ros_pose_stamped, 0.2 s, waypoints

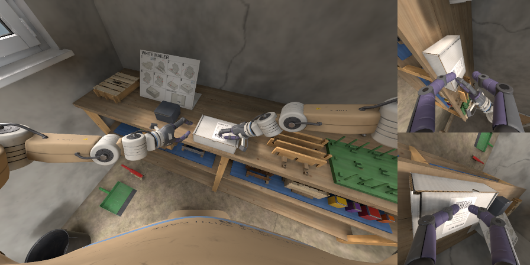R 479 -125 91, 36 51 -78, 1 83 55, 16, tips 0 -17 145, 0 16 146. L 461 44 173, 64 -65 -41, 34 -24 91, 31, tips 0 25 146, 0 -23 146. Base. Head 0 52. Camera 94 0 619, 61 0 -79, 0 -100 0
right_pose: {position: {x: 0.4786, y: -0.1248, z: 0.0908}, orientation: {x: 0.058, y: 0.942, z: 0.283, w: 0.172}}
right_gripper: {position: 0.0163}
right_thumb: {thumb_x: 0.0000, thumb_y: -0.0166, thumb_z: 0.1451}
right_index: {index_x: 0.0000, index_y: 0.0163, index_z: 0.1465}
left_pose: {position: {x: 0.4610, y: 0.0438, z: 0.1727}, orientation: {x: 0.763, y: 0.350, z: 0.188, w: 0.509}}
left_gripper: {position: 0.0309}
left_thumb: {thumb_x: 0.0000, thumb_y: 0.0245, thumb_z: 0.1461}
left_index: {index_x: 0.0000, index_y: -0.0230, index_z: 0.1465}
base: {forward: 0.0000, left: 0.0000, turn_left: 0.000}
head: {pan: -0.001, tilt: 0.909}

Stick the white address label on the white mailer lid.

right_pose: {position: {x: 0.4765, y: -0.1274, z: 0.0995}, orientation: {x: 0.059, y: 0.942, z: 0.282, w: 0.171}}
right_gripper: {position: 0.0613}
right_thumb: {thumb_x: 0.0000, thumb_y: -0.0466, thumb_z: 0.1441}
right_index: {index_x: 0.0000, index_y: 0.0327, index_z: 0.1465}
left_pose: {position: {x: 0.4610, y: 0.0441, z: 0.1727}, orientation: {x: 0.763, y: 0.350, z: 0.188, w: 0.510}}
left_gripper: {position: 0.0492}
left_thumb: {thumb_x: 0.0000, thumb_y: 0.0334, thumb_z: 0.1460}
left_index: {index_x: 0.0000, index_y: -0.0329, index_z: 0.1464}
base: {forward: -0.0001, left: 0.0000, turn_left: 0.000}
